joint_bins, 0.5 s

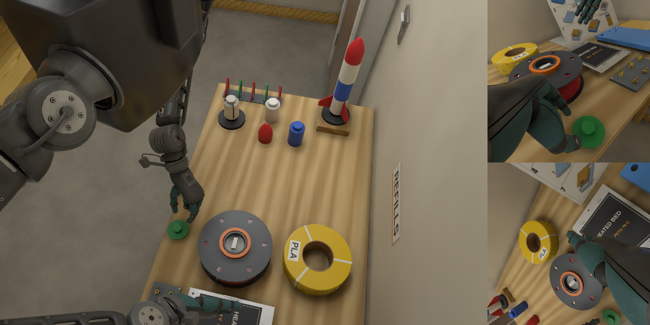R joints 36 94 -86 125 134 -22 47, 292 -245 232, -8 98 -20, 46 -14 -88, 30, tips 55 104 75, 26 143 97, 4 154 102, -18 145 97. L joints -30 18 -65 107 -49 -44 82, 92 -107 55, -8 -40 -91, -98 18 1, 22, tips 15 -21 124, 15 -73 125, 6 -43 74, -10 -40 66. Torso joints 745. Base. Camera 441 -443 1026, -23 49 -84, 90 43 0

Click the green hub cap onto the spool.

128 128 128 128 128 128 128 78 128 128 128 128 128 128 128 128 128 128 128 128 131 113 128 103 117 136 138 58 128 128 128 128 128 128 128 128 128 128 128 128 128 128 128 128
